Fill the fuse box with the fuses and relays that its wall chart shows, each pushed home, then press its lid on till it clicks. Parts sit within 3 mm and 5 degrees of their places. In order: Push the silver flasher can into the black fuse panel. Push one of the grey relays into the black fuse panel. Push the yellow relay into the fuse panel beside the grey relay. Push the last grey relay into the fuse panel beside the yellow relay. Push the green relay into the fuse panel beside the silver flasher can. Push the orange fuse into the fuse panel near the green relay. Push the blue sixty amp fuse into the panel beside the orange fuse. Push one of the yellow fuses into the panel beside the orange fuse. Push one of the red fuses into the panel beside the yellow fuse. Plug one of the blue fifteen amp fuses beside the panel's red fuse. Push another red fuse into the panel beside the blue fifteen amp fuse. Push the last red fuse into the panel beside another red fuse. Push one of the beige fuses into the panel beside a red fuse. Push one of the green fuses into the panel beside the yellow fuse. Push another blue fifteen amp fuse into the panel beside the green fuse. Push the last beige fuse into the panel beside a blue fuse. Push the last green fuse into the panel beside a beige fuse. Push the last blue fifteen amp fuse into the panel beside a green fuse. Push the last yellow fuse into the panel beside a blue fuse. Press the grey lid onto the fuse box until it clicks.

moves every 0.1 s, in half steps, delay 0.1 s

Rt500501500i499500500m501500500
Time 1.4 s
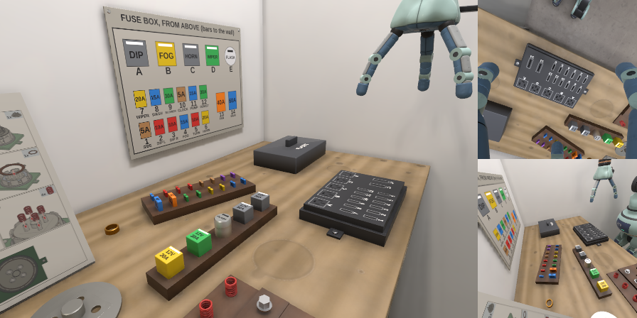C519 R576509365500600500429500430142t500418647i571541647m429541647e644411325

R496502500500504500500t500512500i490494500m510494500
R488504497500510500500
R478508495500518500500t500510499i491495499m509495499
R470512494500524500500t500507499i491495499m509495499
R462514492500530500500t500506500i490495500m510495500
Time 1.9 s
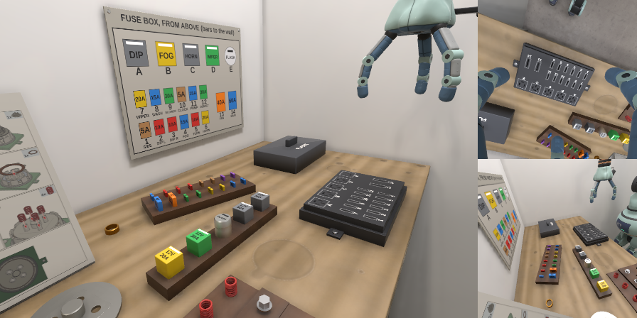C519 R573511364500600500422500437121t500431647i559534647m441534647e642411326

R455518489500538500500t500505500i490494500m510494500
R449522489500544500500t500506500i489494500m511494500
R443522489500550502500t500507500i490494500m510494500
R441524487500552502500t500508500i490494500m510494500
R441524487500550502500t500509500i490494500m510494500
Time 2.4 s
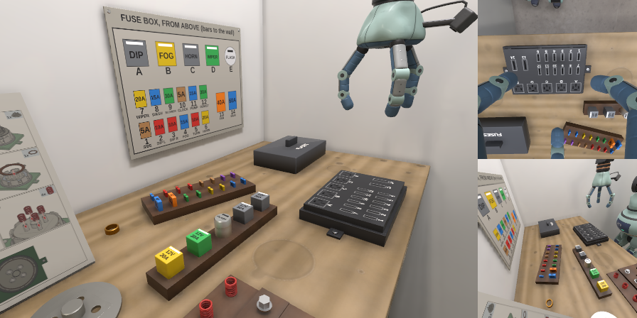C519 R558517361501600500403501477087t500443647i542525647m458525647e629414331

R439524486500552502500t500509500i490494500m510494500
R441524487500552502500t500509500i490494500m510494500
R441526487500552500500t500511500i490494500m510494500
R441526489500552500500t500512500i496497500m504497500
R439526486500552502500t500512500i496497500m504497500
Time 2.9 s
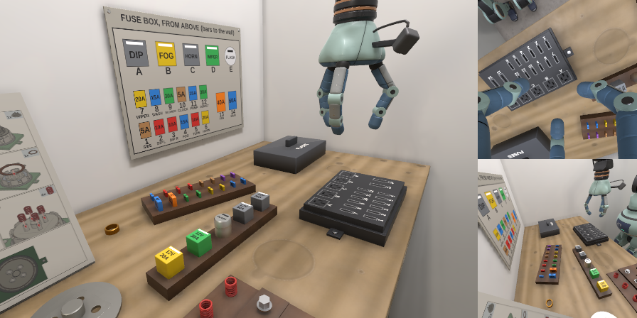C519 R543523358501600500402501521058t500457647i529517647m471517647e617419334

R441526487500550502500t500512500i497498500m503498500
R441526487500550502500t500502500i495497499m505497499
R441526489500552502500t500506498i487493496m513493496
R439526486500552502500t500503499i496498499m504498499
R441526487500550502500t500509498i492496497m507496497
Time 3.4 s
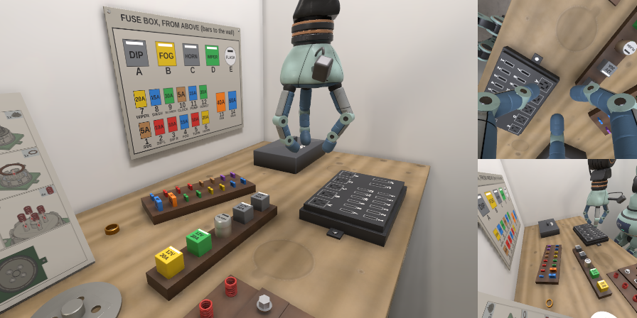C519 R527530354501600500423501564035t500469646i520511645m480511645e603427335

R441526487500552502500t500501501i506504502m494504502
R441528487500552502500
R441528487500550500500
R441528487500550500500
R441530487502552502500
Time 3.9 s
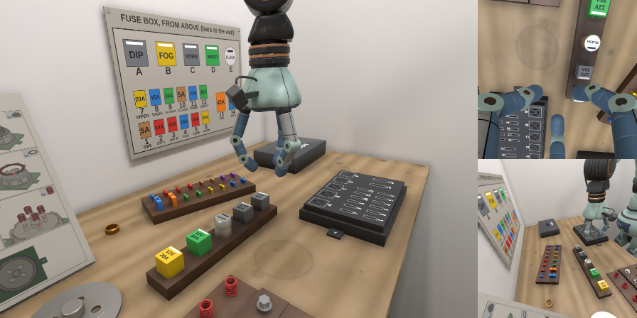C519 R509538350501600499467501594041t500472646i525514646m475514646e586441335

R441532487502552502500
R443532489500548502500
R449530489500542502500
R459528490500536502500
R466526492500530502500
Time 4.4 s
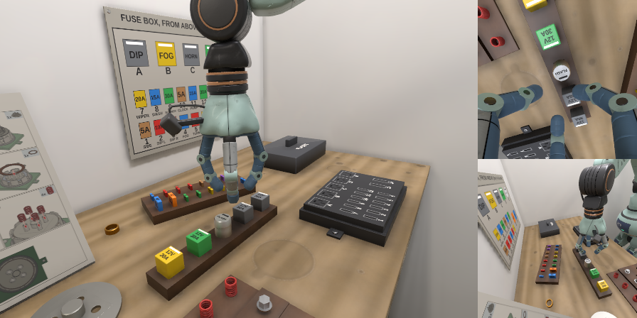C519 R495545347501600500505500600042t500472646i525515646m475515646e577453334

R476524495500522502500
R488520497
R496512500500504500500
hold
hold
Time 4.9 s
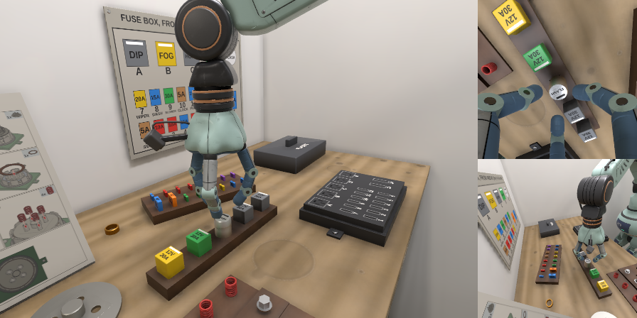C519 R491550346501600500519500598042t500472646i525515646m475515646e572461333

R500502500
R502512502
R502524504
R500530504
R500532500
R502526500
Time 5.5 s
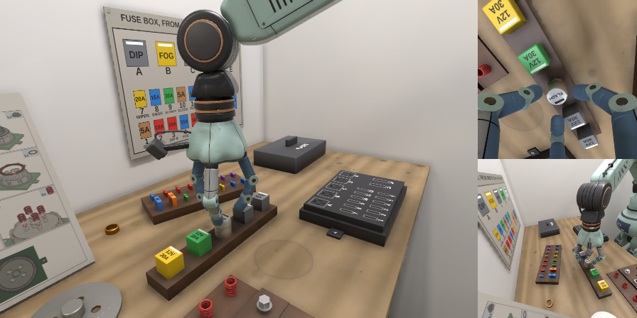C519 R491555347501600500519500598042t500472646i525515646m475515646e571463334

R500518500
R500510500
hold
hold
Rt500504500i496498500m504498500
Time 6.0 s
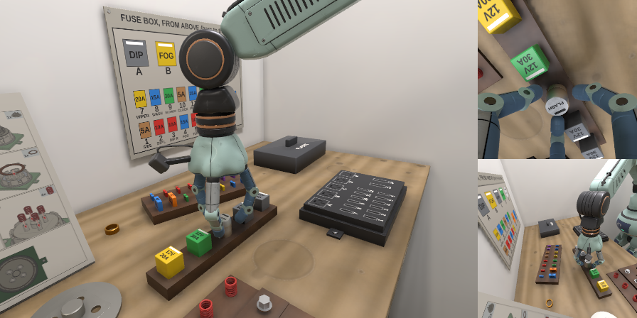C519 R491559347501600500519500598042t500472646i525515646m475515646e571464334

hold
Rt500504500i496498500m504498500
Rt500504500i496497500m504497500
Rt500504500i496497500m504497500
Rt500504500i496497500m504497500
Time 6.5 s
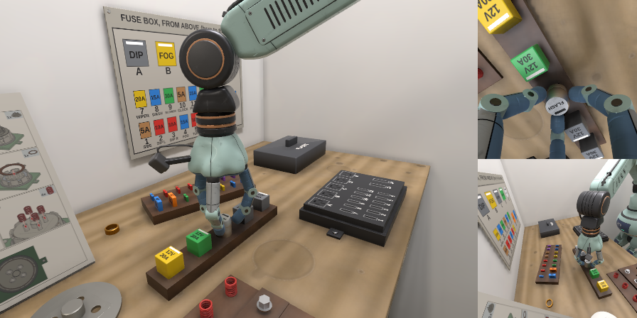C519 R491559347501600500519500598030t500477646i520512646m480512646e571464334

Rt500504500i496498500m504498500
Rt500502499i497498499m503498499
Rt500508496i489494494m511494494
Rt500514493i482490489m518490489
Rt500516492i480489488m520489488
Rt500515493i481489489m519489489
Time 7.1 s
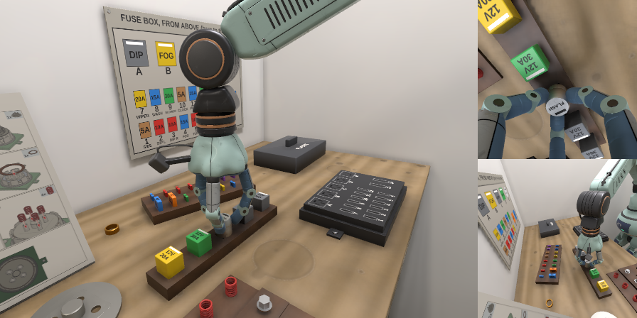C519 R491559347501600500519500598023t500480646i517510646m483510646e571464334

hold
hold
R500484500
R502468502500498502500
R512452509500492502500
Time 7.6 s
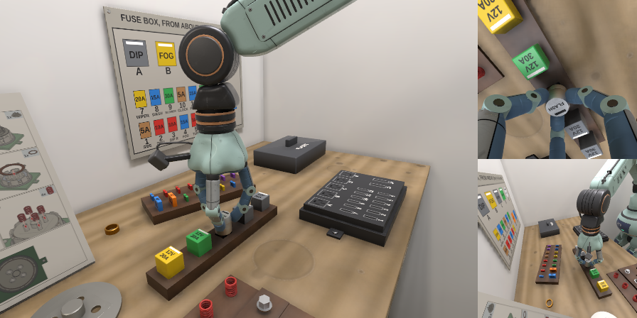C519 R491557347500600500519500598023t500480646i517509646m483510646e571464334

R527446518500484500500
R550448533500470498500
R569456548500458498500
R581468557500450500500
R587478559500448500500
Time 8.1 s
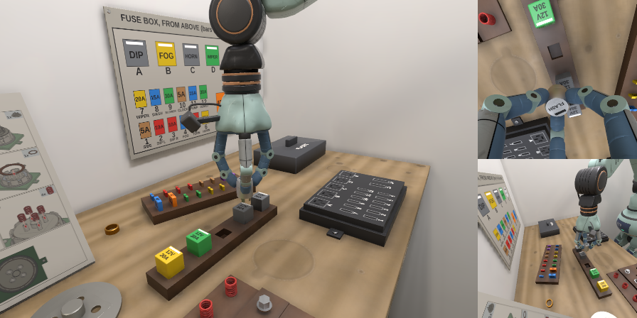C519 R506544357500600500488500599023t500480646i517509646m483510646e583446338

R589486559500446498500
R589492559500446498500
R587496559500446498500
R587500559500448498500
R589504561500446498500
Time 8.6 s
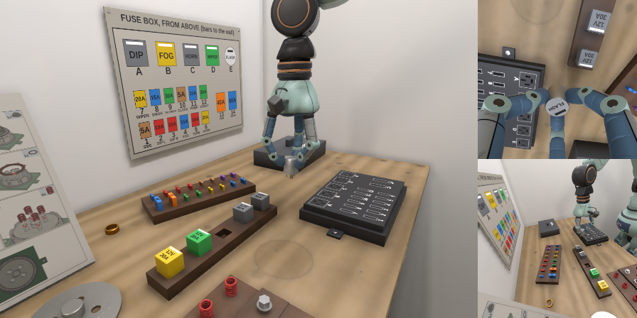C519 R527542371500600499445500584023t500480646i517509646m483510646e595435343

R587506559500446500500
R587508559500446500500
R587512559502448498500
R583516557502448498500
R579518555500450498500
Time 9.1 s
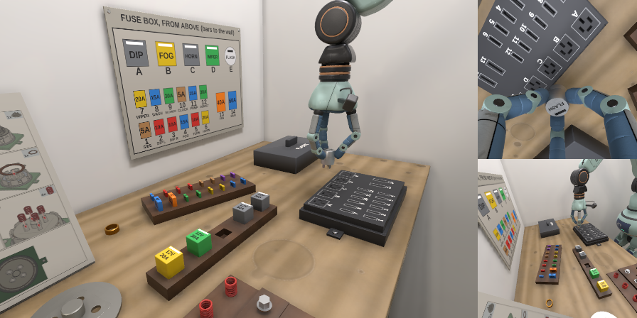C519 R551544387499600499412500547023t500480646i517509646m483510646e608429348

R567520546500458498500
R556524537500466498500
R535524522500478498500i482489490m518488489
R515522511502490500500
R506514504502496500500
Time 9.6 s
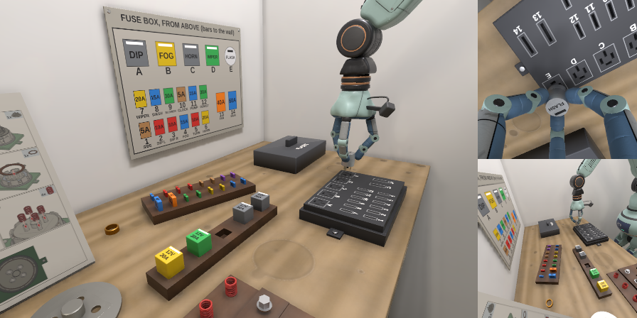C519 R566550397500600499402500518023t500480646i517509646m483509646e613429354

hold
hold
hold
R498504500
R498508500
R498512500
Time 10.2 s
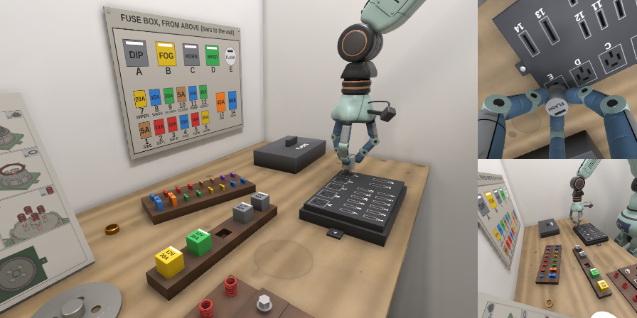C519 R566552397500600499401500517023t500480646i517509646m483509646e612429355

R500512498
R500512498
R500512500
R500514500
R500516500
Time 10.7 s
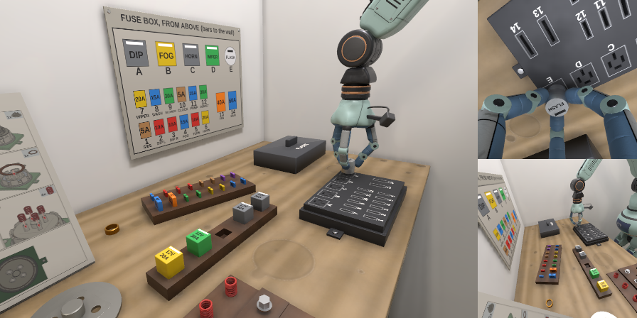C519 R566554397500600500401500517023t500480646i517509646m483509646e611430355

R500520500
R498524500
R498522500
Rm518490490
hold
hold
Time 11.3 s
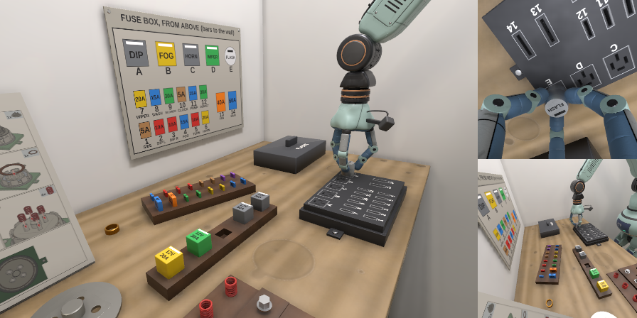C519 R566556397500600500401500517023t500480646i517509645m483509645e610431356

R500508500t500508497i490495496m510495496
R500502500t500499500i499500500m500499500
R500500500t500498500i502501500m498501500
R500500500t500496500i503502500m497502500
R500498500t500494500i506504500m495504500
R500494500t500494500i507504500m494504500
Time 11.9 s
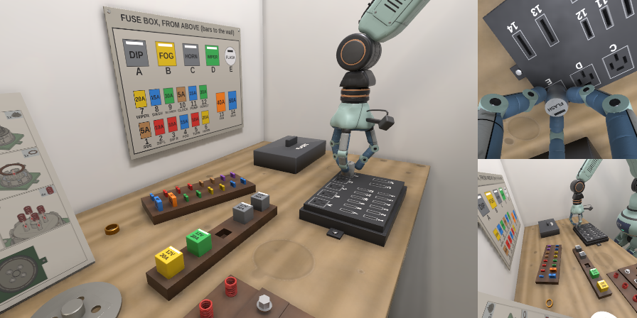C519 R566556397500600499401500517032t500475646i520511646m480511646e610431356

R500482500i505503501m495503501
R498472498500502500500t500494501i506504501m494504501
R486466493500516500500t500487501i512507501m488507501
R471468486500534500500t500488500i511507500
R455476477500550500500m492505500
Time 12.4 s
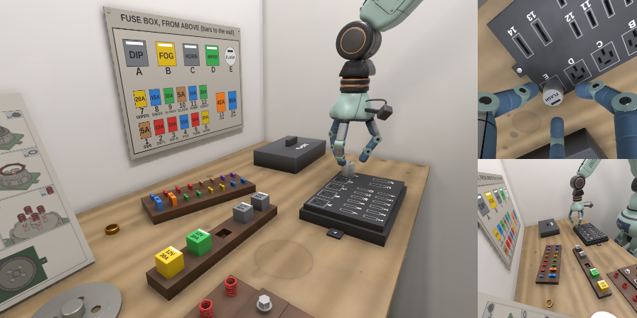C519 R564549396500600500403500526056t500463647i531517647m469518647e612429354

R445484473500560500500
R440490470500564500500
R440494470498566500500
R440496470498568500500
R442498471500568500500
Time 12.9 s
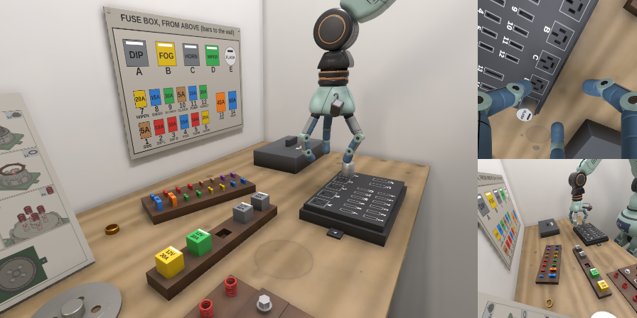C519 R549546389501600499433501574068t500458646i536521646m464521647e607430351

R442500471500568502500
R442500471500568502500
R442502471500568500500
R440504470500566500500
R440506468500568502500
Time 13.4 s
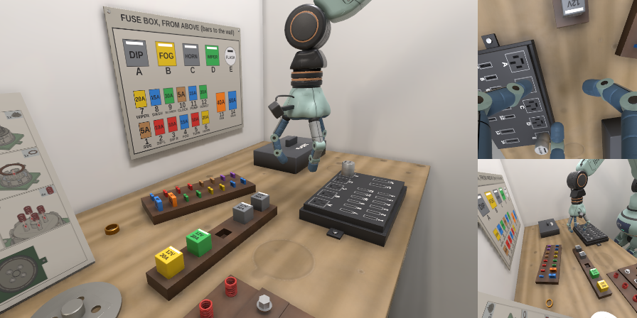C519 R533546381501600499490501600068t500458646i536521646m464521647e598435348

R442508469500568502500
R442510471502566502500
R444512473500562500500
R451514475500554500500
R461516482500546502500
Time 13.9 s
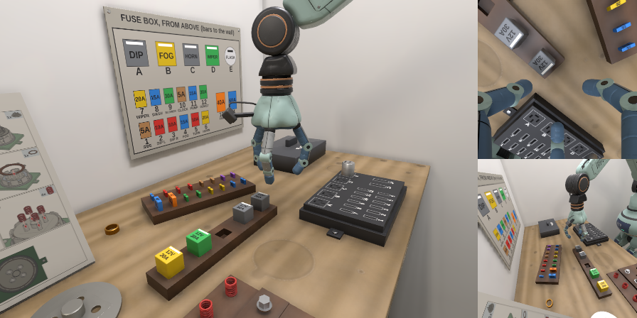C519 R517548373501600500549500587068t500458646i536521646m464521647e589443346

R475518487500530502500
R486520493500516500500
R494512498
R498506500500502502500
R500500500
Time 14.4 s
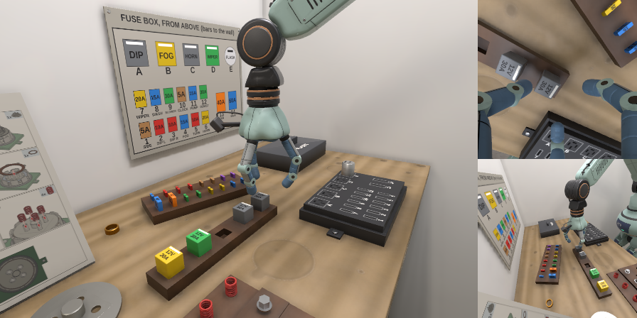C519 R512553370500600500565500576068t500458646i536521646m464521647e584449345

hold
R502502500
R500510500
R500520500500502498500
R500524500
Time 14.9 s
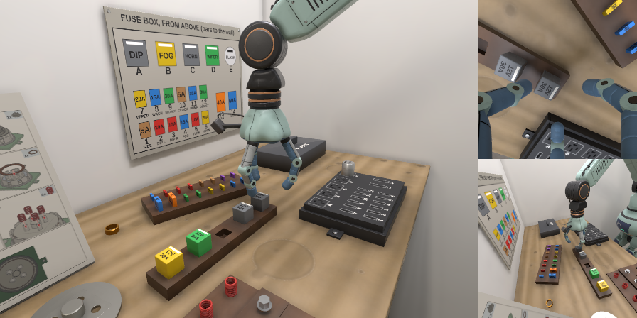C519 R512555370501600500566500575068t500458646i536521646m464521647e583449345

R500524500
R500520500
R500516500
R500508500
hold
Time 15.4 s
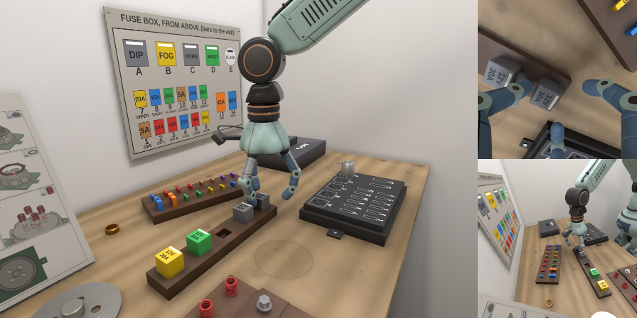C519 R512559370501600500566500575068t500458646i536521646m464521647e582452346

hold
Rt500505500i496498500m504497500
hold
Ri496498500m504497500
Rt500505500i496497500m505498500
Ri496497500m505498500
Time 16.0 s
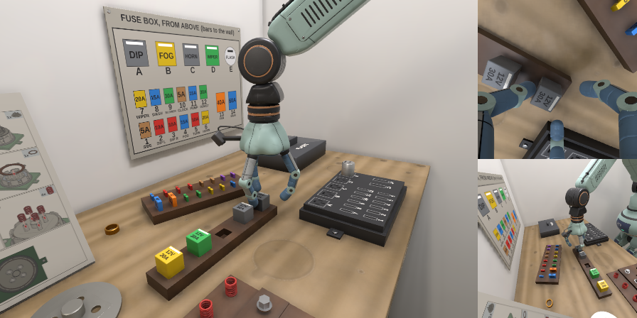C519 R512559370501600500566500575059t500463646i533519646m468518647e582452346

Rt500505500i496498500m505498500
Rt500505500i496498500m504497500
Rt500499500i496498500m504497500
Ri496498500m504497500
Rt500498500i496498500m504498500
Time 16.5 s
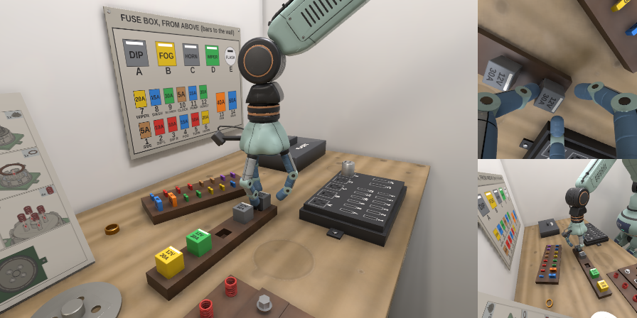C519 R512559370501600500566500575047t500467647i527516646m474515647e582452346

Ri496498500m505498500
Ri496498500m505498500
Ri496498500m504497500
Ri496497500m504497500
Ri496497500m504497500
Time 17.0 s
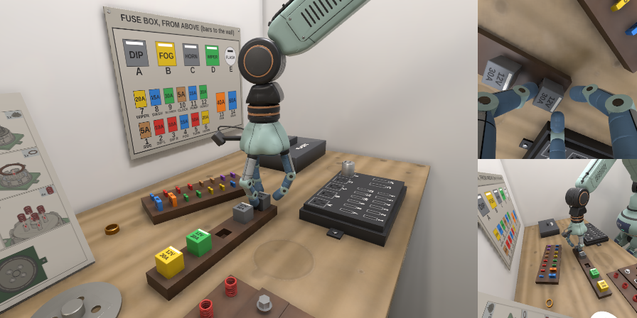C519 R512559370501600500566500575038t500465647i521513646m481511647e582452346

Ri496497500m505497500
Ri496498500m505497500
Ri496498500m505497500
Ri496498500m505497500
Ri496498500m500500499
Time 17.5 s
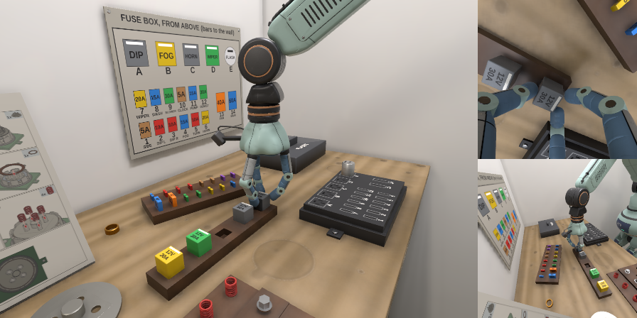C519 R512559370501600500566500575029t500465647i515509647m487508647e582452346

Ri496498500
Ri496497500m499500499
Ri496497500
Rt500502499i499499499m501499499
Rt500508498i492495495m508495496
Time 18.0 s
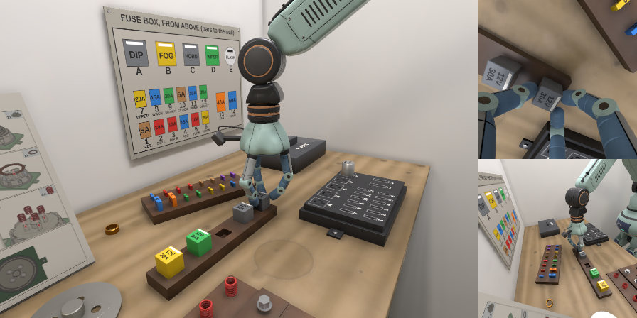C519 R512559370501600500566500575026t500465647i511507647m486508646e582452346

Rt500515496i486491490m516491491
Rt500518494i482488487m518489489
Ri487488490m512491492
Rt500518494
Rm510491493
Rm510490493
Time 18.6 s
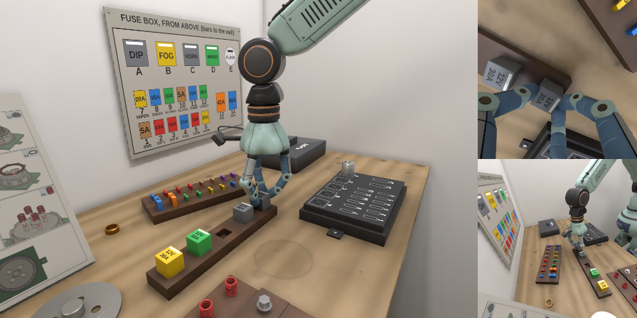C519 R512559370501600500566500575017t500467646i505506644m493505643e582452346

Ri489487492
hold
R500492500
R500478500i490486491m510489493
R506468500500490500500
R514464497500472500500
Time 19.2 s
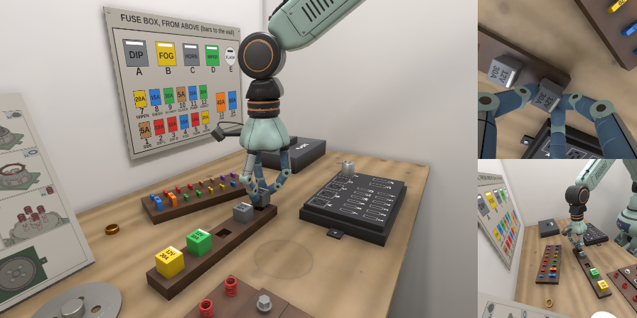C519 R512555370501600500564500577017t500467646i506505645m493505644e583449345

R522468495500456500500
R528474494500444500500i491486491m508489493
R532480496500436500500
R534486494500434500500
R534488494500432500500
